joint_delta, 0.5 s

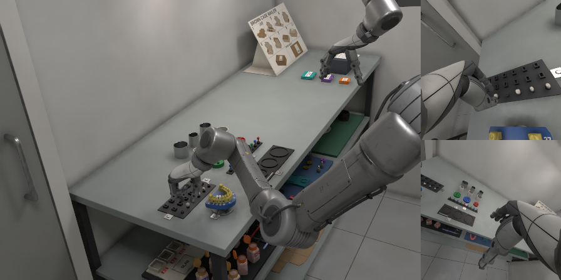R joints 56 77 -45 129 -119 80 -115, 515 -249 308, 0 0 -100, 100 0 0, 104, tips 9 -10 133, 25 112 135, 7 113 135, -11 113 131. L joints 32 15 -27 75 -5 -79 64, 730 236 39, 0 0 -100, -85 -53 0, 6, tips 16 -34 134, 17 -66 135, 7 -47 80, -11 -43 71. Torso joints 861. Base. Camera -137 938 843, 64 -60 -48, -72 -69 -8

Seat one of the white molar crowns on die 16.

L498497496479496521506501t500501501i500500500m500500500r500500500 B500500500
